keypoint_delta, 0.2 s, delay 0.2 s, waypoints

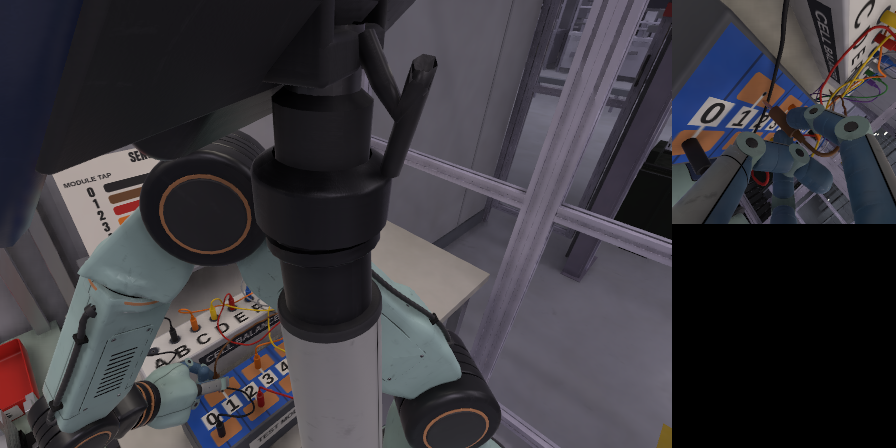R -207 606 398, 36 67 65, 30 -74 60, 20, tips 0 28 101, 11 5 144, -13 7 145. Base. Camera 742, 2 54 84, 100 -3 0

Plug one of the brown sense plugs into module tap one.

R498500501505490509496514490t500500500i490499495m510500496 B500500500
